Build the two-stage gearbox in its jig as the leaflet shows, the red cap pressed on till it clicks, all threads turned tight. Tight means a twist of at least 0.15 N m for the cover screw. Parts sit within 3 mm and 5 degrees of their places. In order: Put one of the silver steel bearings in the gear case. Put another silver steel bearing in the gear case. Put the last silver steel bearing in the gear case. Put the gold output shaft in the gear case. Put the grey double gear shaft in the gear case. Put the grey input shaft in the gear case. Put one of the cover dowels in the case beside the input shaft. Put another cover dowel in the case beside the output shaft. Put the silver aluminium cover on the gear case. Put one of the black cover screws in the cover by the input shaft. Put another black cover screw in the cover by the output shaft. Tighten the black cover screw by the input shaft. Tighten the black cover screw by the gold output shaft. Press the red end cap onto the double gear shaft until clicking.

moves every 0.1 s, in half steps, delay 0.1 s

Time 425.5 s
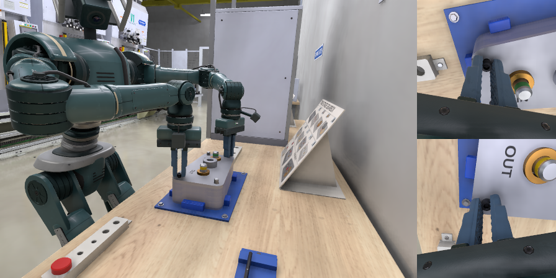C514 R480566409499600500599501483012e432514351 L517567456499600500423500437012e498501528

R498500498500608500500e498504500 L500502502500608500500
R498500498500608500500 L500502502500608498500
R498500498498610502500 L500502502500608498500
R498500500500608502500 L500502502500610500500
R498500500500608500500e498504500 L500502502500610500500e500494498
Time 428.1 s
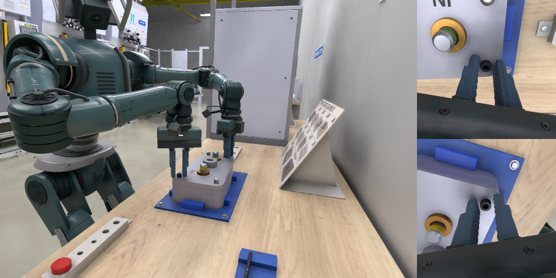C514 R479566409499600500414500449020e431520353 L517567456500600501518499598019e498501528

R500500500500392500500 L500500500500392500500
R500500500500392500500 L500500500500390500500e500494500
R500498500500392500500 L500500500500390500500
R500500500500390500500 L500500498498392500500
R500500502500390500500 L500500498498392500500
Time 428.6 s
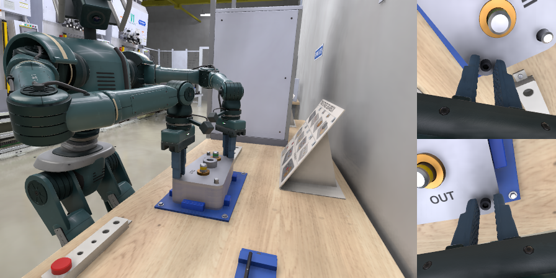C514 R479566408499600500490500401020e431517352 L517567456500600501431499573019e498501528

R500500502500392500500 L500500500500390502500
R500500500500392500500 L500500500500390502500
R502500498500390500500 L500500500500392500500
R502500500500390500500 L500500500500392500500
R500500500500392500500 L500500500500390500500e500496502
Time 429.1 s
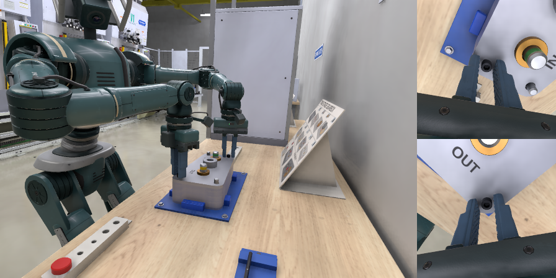C514 R480566409499600500581500442020e432515352 L517567456500600500403500477019e498501528

R500500500502392500500 L500500502500390500500
R500500500502390500500 L500500500500392500500
R500500500500390500500 L500500500500392502500
R500500500498392500500 L500500500500390502500
R500500500500392500500 L500500500502390500500e500490498
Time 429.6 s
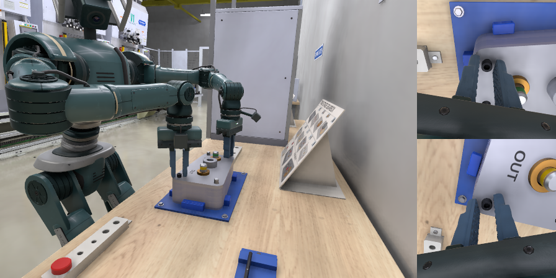C514 R480566409499600500591500541020e432513351 L517567456499600500471500404019e498501528

R500500500500390500500 L500500500502392500500
R500500500500390500500e502484498 L500498498500392500500
R500500500500406500481 L500500500500406500481
R500498500500484500500 L500500502500484500500
R500500500500568500500 L500500500500566500500
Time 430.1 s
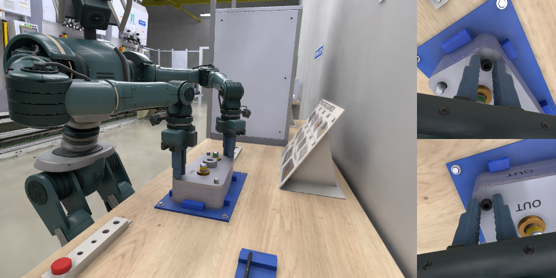C514 R480566409500600500524500597013e432511351 L517567456500600500557500418013e498500528

R500500500500604500500 L500502500500602500500
R500500500500610500500 L500502500500610500500
R498500500500608500500 L500502500500610500500
R498500500500608500500 L500502500500610500500
R498500500500610500500 L500502500500610498500
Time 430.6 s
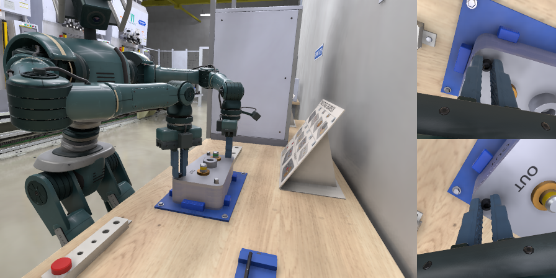C514 R480566409500600500594500535012e432513351 L517567456499600501464500407012e498501527

R498500500500610500500 L500502500498608498500
R498500500500608500500e500500500 L500502500498608500500
R498500500500608500500 L500502500500608500500
R498500500500610500500 L500502500500610500500
R498500500500608500500 L500502500500608500500
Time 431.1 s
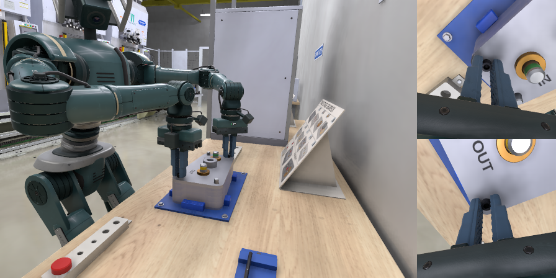C514 R480566409500600500577500436012e432515352 L517567456500600500401500484012e498501528

R498500500500608500500 L500502500500608500500e500494500
R498500500500608502500 L500502500500608500500
R498500500500610502500 L500502500500610500500
R498500500500610500500 L500502500500610498500
R498500500500610500500 L500502500498610498500
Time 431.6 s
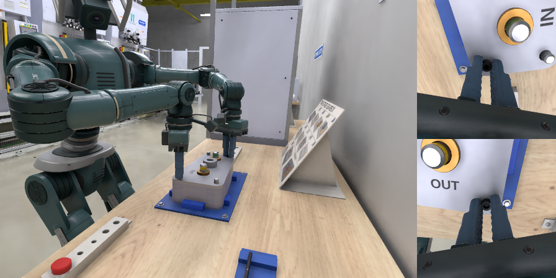C514 R480566409499600500483500401012e431518352 L517567456499600501436499577012e498501527

R498500500500608500500 L500502500498608500500
R498500500500608502500 L500502500500608500500
R498500500500608502500 L500502500500608500500
R498500500500608500500e500504502 L500502500500608500500
R498500500500608500500 L500502500500610500500
